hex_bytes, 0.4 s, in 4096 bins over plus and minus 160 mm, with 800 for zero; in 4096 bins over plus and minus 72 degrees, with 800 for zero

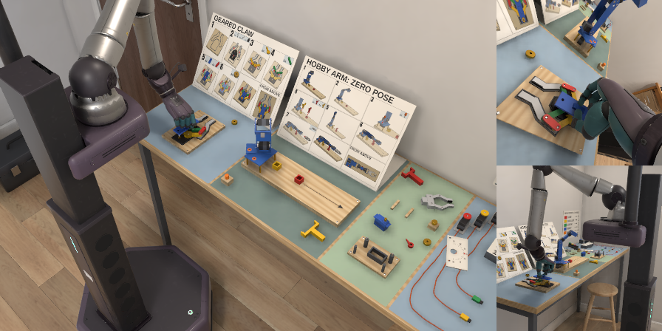R -256 1199 1368, 0 100 0, 73 0 -68, 2, tips 18 33 106, 19 56 108, 6 45 63, -10 43 56, -22 42 51. Base. Camera 1248, -2 72 70, 100 3 0

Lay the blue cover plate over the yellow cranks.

801818826800800800FFF800800800800800800800800800800800800800800800800800800
